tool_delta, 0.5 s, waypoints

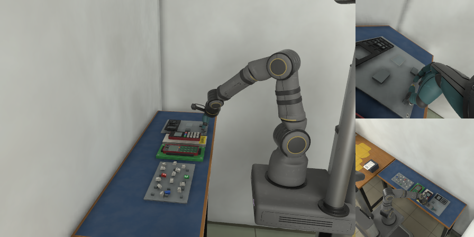R 113 527 1285, -25 97 5, 21 0 98, 5, tips 15 27 91, 15 52 92, 5 36 62. Base. Camera 538, 0 35 94, 100 0 0

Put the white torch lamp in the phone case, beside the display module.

R500500500500500500495t500506500i501492500m500500501
